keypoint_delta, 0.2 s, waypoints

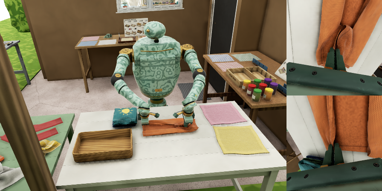R -35 911 1259, -2 89 46, 5 46 -88, 4. L 240 896 1200, -2 96 28, -7 -28 96, 3. Base. Camera 1736, -2 48 88, 100 5 0

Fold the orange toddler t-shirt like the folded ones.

R500501501499497505500501497 L501502503500498506500501497 B500500500
